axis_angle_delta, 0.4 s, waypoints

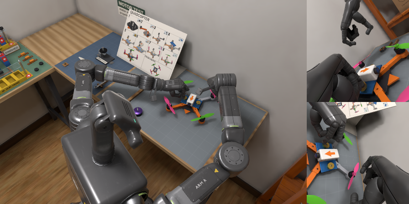R 649 87 124, 25 -10 -96, 38 93 0, 32, tips 15 15 108, 16 80 109, 7 43 74, -10 40 66, -21 39 60. L 575 205 53, 50 -31 -81, -69 42 -59, 0, tips 21 -43 80, 19 -36 119, 6 -44 75, -10 -40 66, -22 -39 60. Base. Camera -11 -362 935, 37 54 -76, 82 -57 0

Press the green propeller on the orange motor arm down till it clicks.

right position: -5.6 -7.4 2.9; rotation: 0.35 0.77 -0.53 15.3; thumb: 0.0 0.0 0.0; index: 0.0 0.0 0.0; middle: 0.0 0.0 -0.1; ring: 0.0 0.0 0.0; little: 0.1 0.0 0.0
left position: -1.0 0.7 4.2; rotation: 0.52 0.84 0.17 5.7; thumb: 0.0 -0.1 0.0; index: -0.1 -0.7 0.3; middle: 0.0 0.0 0.0; ring: 0.0 0.0 0.0; little: 0.0 0.0 0.0
base: 0.0 0.0 0.0
